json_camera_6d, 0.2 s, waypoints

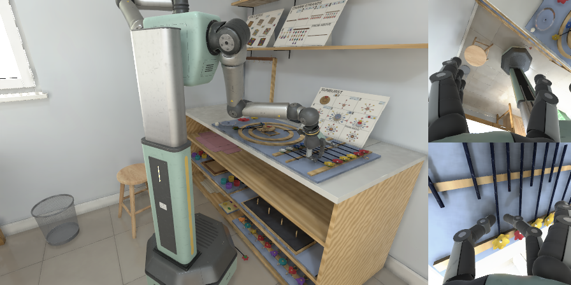R 483 69 1047, 39 75 53, 80 -56 21, 12, tips 0 -16 145, 23 95 135, 0 14 147, -23 97 134. L -218 -552 1456, 1 92 38, 84 19 -50, 126, tips 0 76 145, 23 -74 147, 0 -74 147, -23 -74 147. Base. Camera 1308, -2 -92 -38
{"right": {"position": [0.483, 0.069, 1.047], "rotation": [-0.459, -0.341, 0.820, 0.800, -0.561, 0.214], "gripper": 0.012, "thumb": [0.000, -0.016, 0.145], "index": [0.023, 0.095, 0.135], "middle": [0.000, 0.014, 0.147], "ring": [-0.023, 0.097, 0.134]}, "left": {"position": [-0.218, -0.552, 1.456], "rotation": [0.539, -0.328, 0.776, 0.842, 0.194, -0.503], "gripper": 0.126, "thumb": [0.000, 0.076, 0.145], "index": [0.023, -0.074, 0.147], "middle": [0.000, -0.074, 0.147], "ring": [-0.023, -0.074, 0.147]}, "base": [0.000, 0.000, 0.000]}

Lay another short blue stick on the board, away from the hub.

{"right": {"position": [0.484, 0.060, 1.044], "rotation": [-0.459, -0.341, 0.821, 0.808, -0.544, 0.226], "gripper": 0.013, "thumb": [0.000, -0.016, 0.145], "index": [0.023, 0.098, 0.132], "middle": [0.000, 0.015, 0.147], "ring": [-0.023, 0.100, 0.132]}, "left": {"position": [-0.218, -0.552, 1.456], "rotation": [0.539, -0.327, 0.776, 0.842, 0.195, -0.503], "gripper": 0.126, "thumb": [0.000, 0.076, 0.145], "index": [0.023, -0.074, 0.147], "middle": [0.000, -0.074, 0.147], "ring": [-0.023, -0.074, 0.147]}, "base": [0.000, 0.000, 0.000]}
